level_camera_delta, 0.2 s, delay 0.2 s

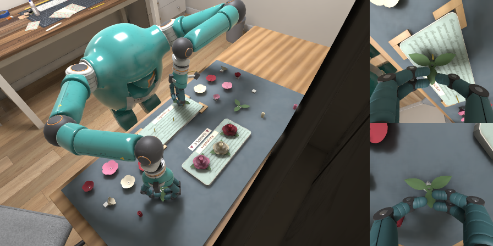R -119 696 281, 2 99 -10, 100 -1 3, 8, tips 0 -16 130, 12 9 130, -12 10 131. L -80 657 667, -17 98 -11, 32 -5 -95, 8, tips 0 15 130, 12 -10 131, -12 -10 131. Base. Camera 715, -6 77 64, 100 7 0

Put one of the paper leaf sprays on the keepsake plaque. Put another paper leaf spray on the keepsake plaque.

R500500500500500500498t500501500i500500500m500499500 L505507500500502499497t500499499i500500500m500502499 B500500500
